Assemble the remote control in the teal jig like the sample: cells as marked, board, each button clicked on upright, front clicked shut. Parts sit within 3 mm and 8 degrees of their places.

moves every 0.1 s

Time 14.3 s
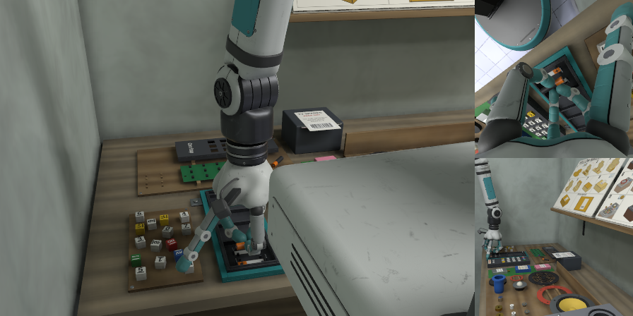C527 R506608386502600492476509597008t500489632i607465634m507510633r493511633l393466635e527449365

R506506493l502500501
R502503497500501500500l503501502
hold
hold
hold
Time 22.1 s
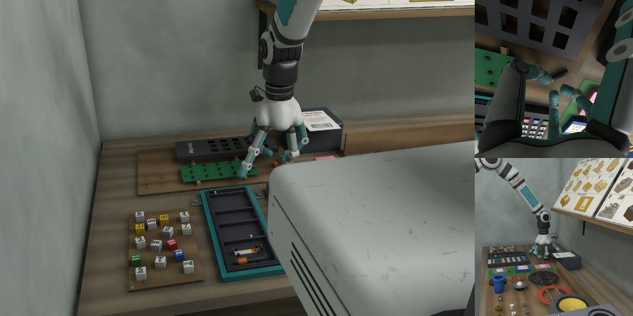C527 R523610467502600504591500458021t500481633i612464629m511515633r489515633l388464630e543475395

hold
hold
hold
R500504499
R500509500499499500500
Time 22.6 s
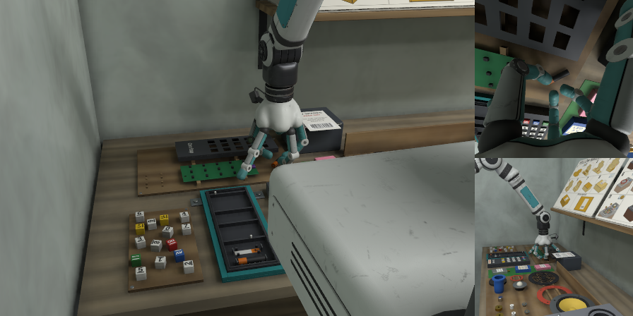C527 R523611466502600504591500458021t500481633i612464629m511515633r489515633l388464630e543475395

R500509500
R501506499
R501502499
hold
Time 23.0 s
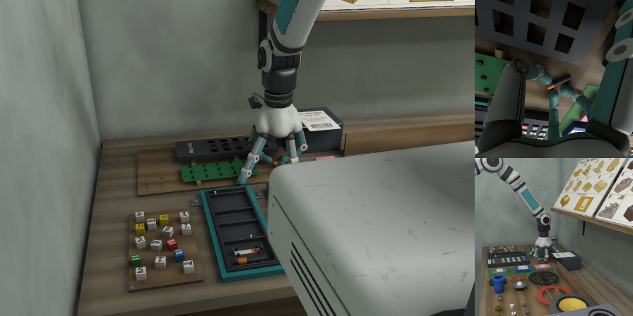C527 R523614467502600503591500459021t500481633i612464629m511515633r489515633l388464630e543478396

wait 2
Rt500504500m498497500r502497500l499500499
Rt500505500m497495500r503496500
Rt500505500r503496500
Rt500505500m497495500r503496500
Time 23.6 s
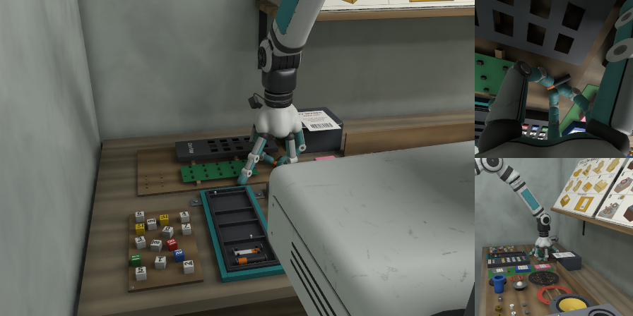C527 R523614467502600503591500459012t500487633i612464629m508511633r492511633l389464631e543478396

Rt500505500m496495500r503496500l498499498
Rt500505500r503496500
Rt500501498m498498497r501498498
Rt500501497i496501503l501500501
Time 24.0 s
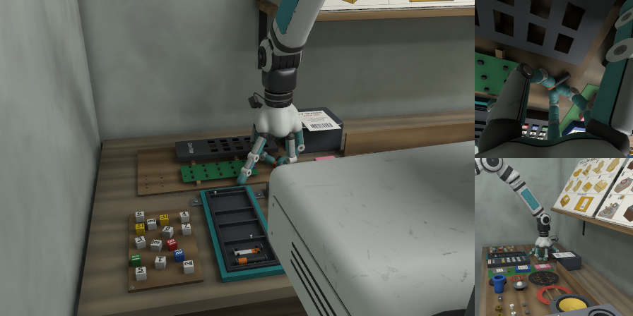C527 R523614467502600504591500459008t500489634i612464629m507510635r493510634l388464630e543478396

R501499499i495501504l503501502
R501497499t500502499i496501504l503501503
R501495499i497501503m499498498l502501502
R501492500i496502504l504501503
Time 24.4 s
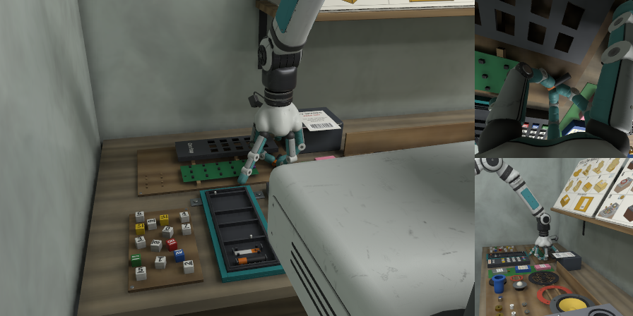C527 R523613467502600503591500459008t500488633i608465634m507510633r493510633l391465633e543477396

R500489497i497501503l502501501
R498487492500499500500
R496487482500493501500i501500499l503501502
R494489470501484502500
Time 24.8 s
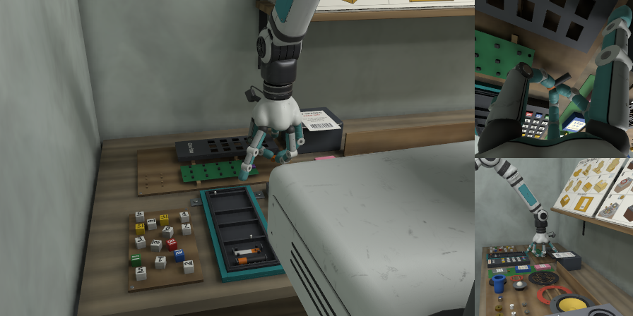C527 R521608461500600504594501466008t500488633i605466636m507510633r493510633l395466635e543472393

R492492461501475502500
R491495457500467503500
R492498456499462504500
R493499459498460504500
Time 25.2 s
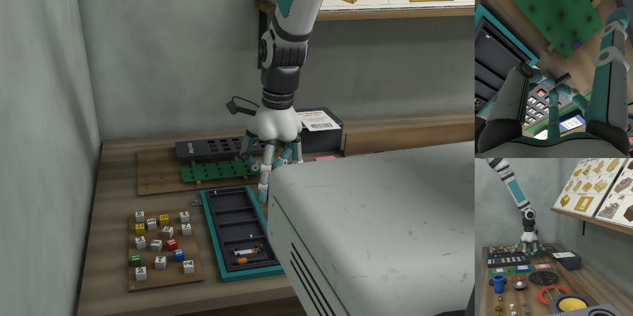C527 R518606444495600503599505510008t500489633i604467637m507510633r493510633l397466637e542461386

R493499462498460503500
R493499463498461503500
R494499464497461503500
R494499465497460502500
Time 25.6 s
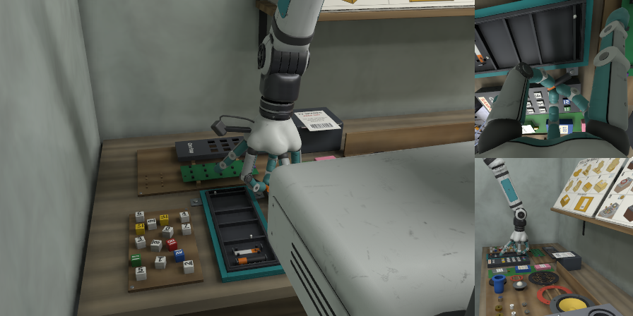C527 R514606426491599495570510570008t500489633i604467637m507510633r493510633l397466637e541457381

R493499464496460502500
R493499462496460502500
R492500460496460501500
R492500457496461500500
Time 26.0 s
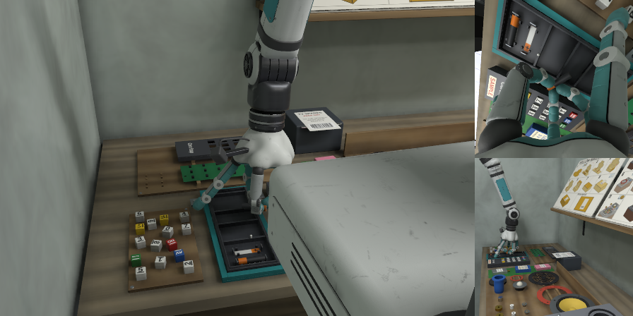C527 R511606411495599486524515596008t500489633i604467637m507510633r493510633l397466637e536454377

R492500458497465500500
R493501461498473500500
R495503470498482500500
R497506483498490500500
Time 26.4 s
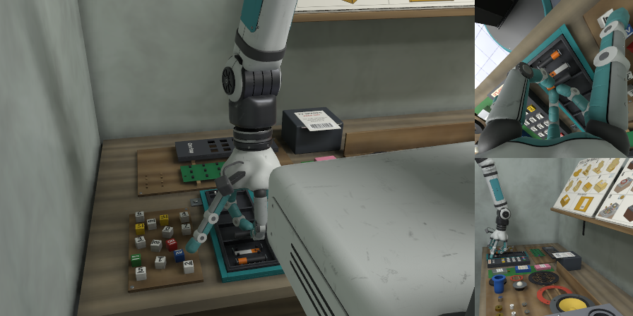C527 R508608393503598481480519596008t500489633i604467637m507510633r493510633l397466637e530453371

R499506492499496500500
hold
R501500499m500497498
R501499500500500501500
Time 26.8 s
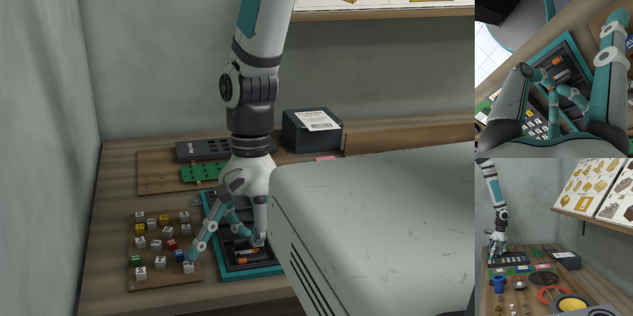C527 R507609392503598481479519596008t500488633i604467637m507510633r493510633l397466637e529454372

hold
hold
hold
hold
R502503499499501500500
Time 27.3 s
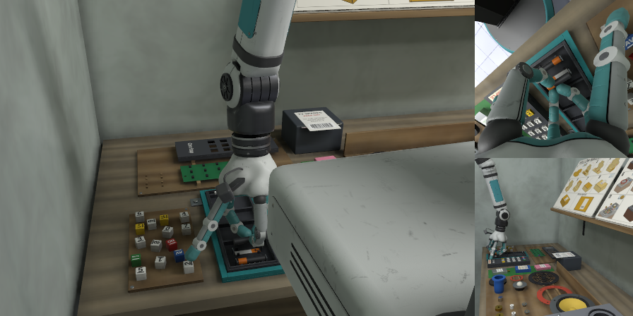C527 R507609392503598481478519596008t500488633i604467637m507510633r493510633l397466637e529454372

R502507499498503500500
R501507500
R501504499
R501502499
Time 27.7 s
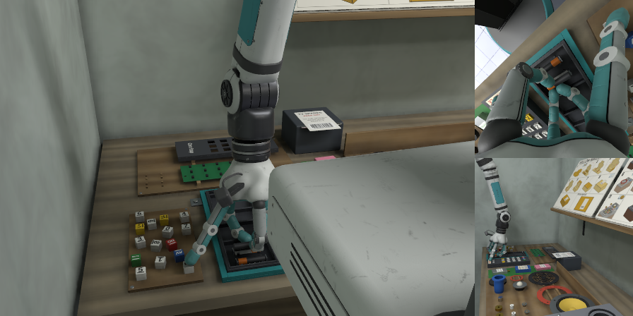C527 R507612392503598479481521596008t500488633i604467637m507510633r493510633l396466636e528456374

hold
hold
hold
Rt500501500i502499498m500499499r501499499l501500501
Rt500501500i501500500m499500500r500499500l500501500
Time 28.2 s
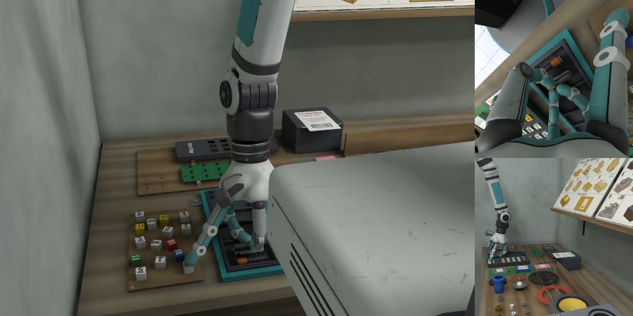C527 R507612392504598479481521596008t500488633i603467637m508510633r493510633l395465636e528456374

R502501499t500499500m500501500r500501500l501500500
Rm501501500r499501500l501500500
Rt500498500i500500501r499502500
Rm501502500r498502500l501501501
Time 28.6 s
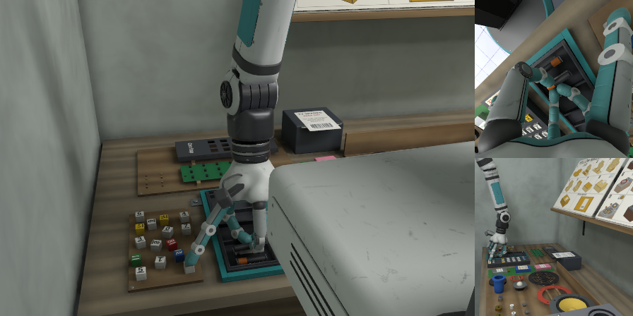C527 R508612392503598479481521596010t500487633i604467637m508510633r493511632l395465635e528456374

Rt500495499i500500501m504505500r496505500l500501501
Ri504498496m504507500r495506501l497500499
Rt500496500i505498495m504506500r495506501l495499497
Ri508497493m503505501r494506502l494499496
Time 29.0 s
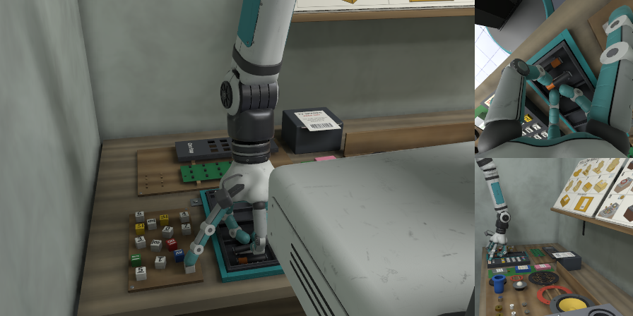C527 R508612392503598479481521596018t500482632i606466635m511514631r492513631l391464633e528456374

R501499499i506498495l495499496
R501498500r494506504l498499498
R502496500
R502492499i501500499m500500501r495504504
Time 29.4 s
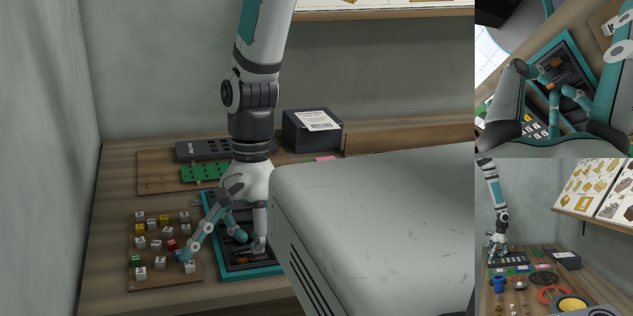C527 R507611392503598479481521596025t500481633i612464630m513517633r488517632l387463629e528456373

R500491494502499500500m499498501
R496493485506498500500m498498500r502497500
R495497484507498500500m498498499r504496498
R498502491
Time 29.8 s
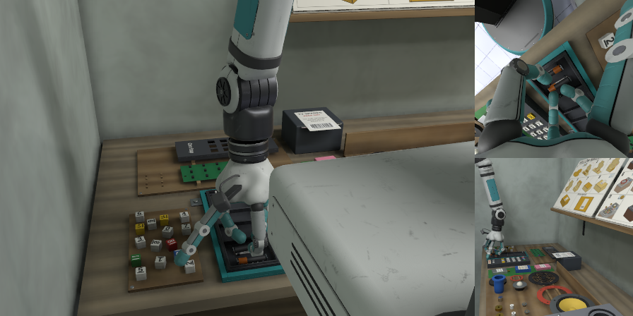C527 R506609388503599485479515597025t500481633i613464629m512516633r486518634l387463629e527452368

R501506499
R502508501
R501508500
R501509498
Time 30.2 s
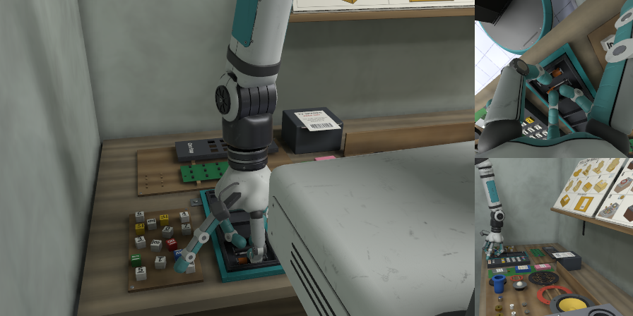C527 R506612388503599487479513597019t500481633i613464629m510514631r489513630l387463629e526453369

R501509498m501501502r500503503
R502507497m501502504r499504505
hold
Rm502503506r499505506
Rm503504506r499506506
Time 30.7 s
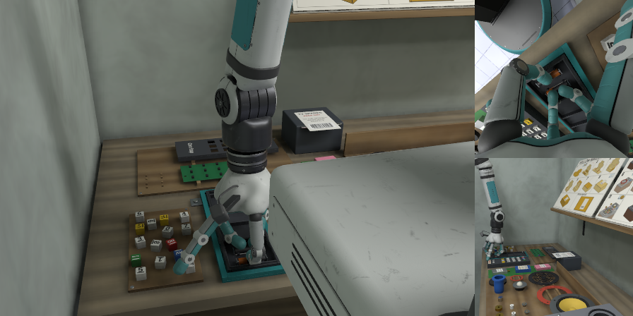C527 R506612388503599487479513597017t500481633i613464629m509513629r490512629l387463629e525454370

R502502497m503504506r499507507
R502496497m503505507r499508507
R502489499503500500500m504505506
R502483502511500502500r498506504
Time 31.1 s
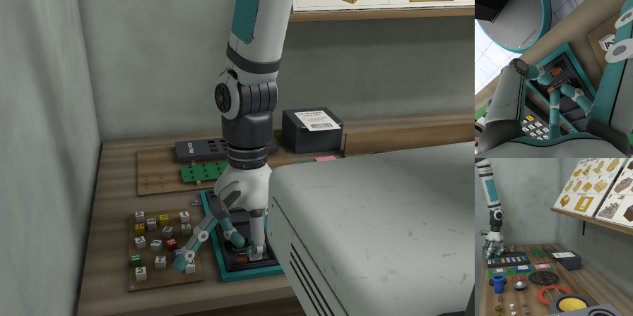C527 R506610388503599489479511597024t500481633i613464629m512517636r489518636l387463629e526452368

R501479503512500503500m500499499r500499499
R499480503m498497497r500496497
R499486504
Rm499498498r500497498
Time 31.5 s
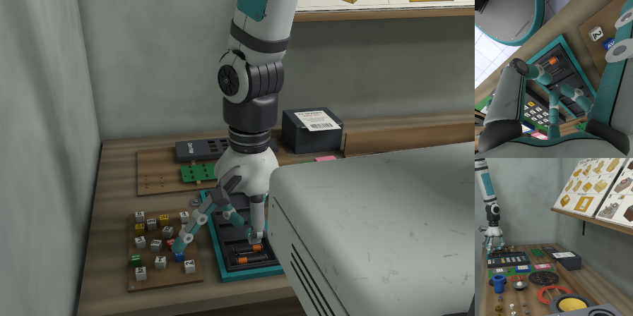C527 R505602390500600500479500598022t500481633i613464629m511515634r489516634l387463629e530445361

hold
Rm500500499
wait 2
R501499500t500497502m502502502r499502502
Rt500482512m510515512r490515511
Rt500459517m526536518r475536517
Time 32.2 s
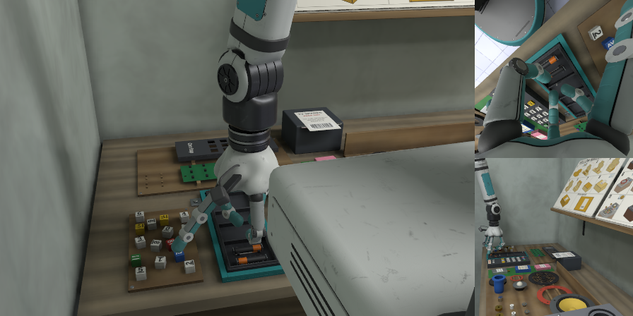C527 R505602390500600500479501598031t500476637i613464629m514519637r486519637l387463629e530445361

Rt500442512m534547512r466548512
Rt500449502m531542502r469542502
Rt500469496m519526496r481526496
Rr491512496
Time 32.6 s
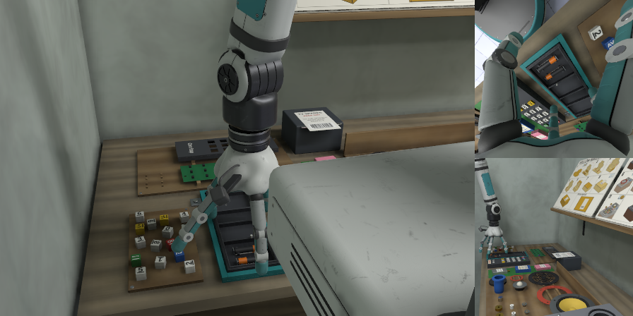C527 R505602390500600500479500598154t500414648i613464629m550568649r450568648l387463629e530445361

hold
hold
R500495505t500508500m499498500r502498500
R499491513t500512500m496495500r504494500
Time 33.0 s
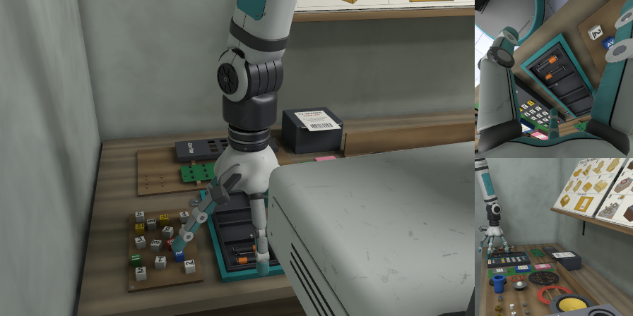C527 R505602391500600500479500598158t500412647i613464629m552572647r448572647l387463629e531445361

R496492526501499500500t500512500m495493500r506492500
R493495539t500508499m494492499r506492499
R491497549t500506499m494492499r506492499
R490499555t500504500m494492500r506492500
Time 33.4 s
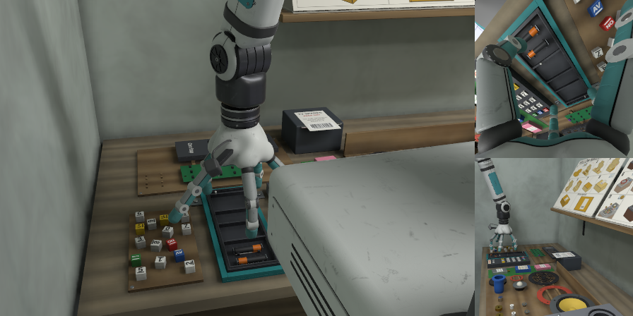C527 R502599404500600500478500597137t500425647i613464629m546563647r455563647l387463629e531448367

R490499557t500504500m494492500r506491500
R490499557t500505500m494491500r506491500
R490498555t500507500m493491500r507491500
R490499552t500508500m493491500r507491500
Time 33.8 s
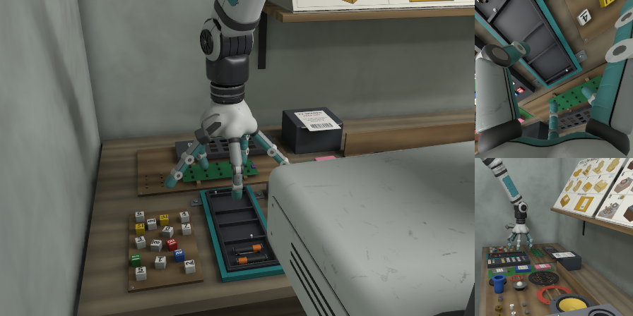C527 R496599433500600500478500597113t500432646i613464629m537551647r463551646l387463629e530458377

R491499549t500508500m493491500r507491500
R492500544t500507500m494491500r506491500
R494501536t500507500m497496500r503496500
R495503528t500508500m497496500r502497500
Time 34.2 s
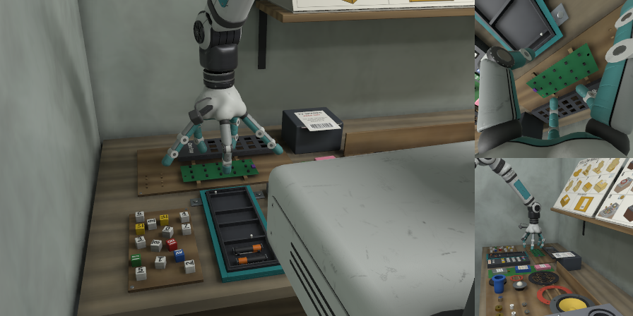C527 R492600453500600500478500597091t500442647i613464629m530542647r470541646l387463629e529470386

R497505518t500505500
R499507508t500505500m499498500
R501504503t500501500
R501501500t500503500i497501503m498497500r502497500l501501501
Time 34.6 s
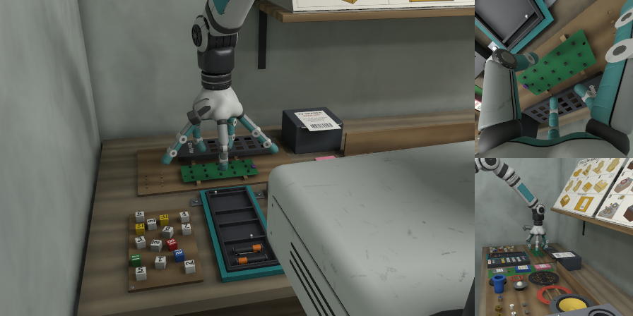C527 R491602458500600500478500597085t500448647i613464629m529540647r471540647l387463629e528475389

Rt500501500i500499500m500500499r500499500l500500499
Rt500502500i500499500m499499500r501499500l500500499
Rt500502500m501501500r499501500l499500499
hold
